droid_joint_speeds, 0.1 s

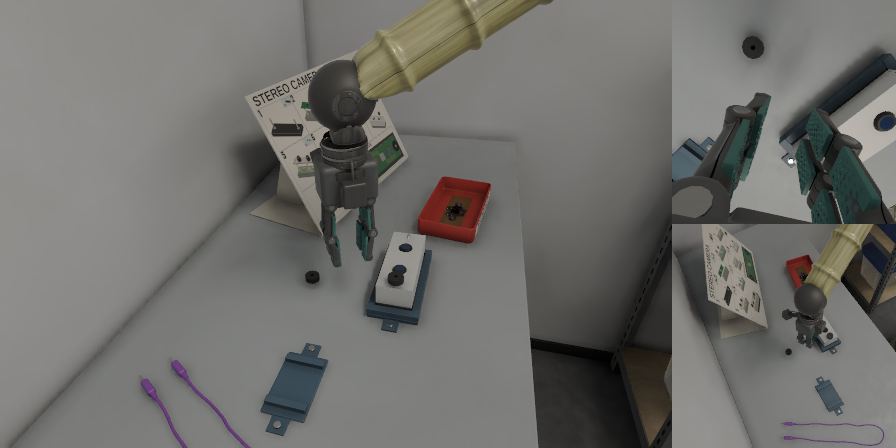R joints 130 10 32 81 -35 -61 84, 858 -66 101, 0 0 -100, -76 -65 0, 36. Torso joints 488. Camera 610 433 498, 40 -74 -54, -89 -45 -5

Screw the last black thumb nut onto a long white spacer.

[-0.31, 0.15, 0.37, -0.31, -0.44, -0.20, -1.83, 0.68, -0.014]
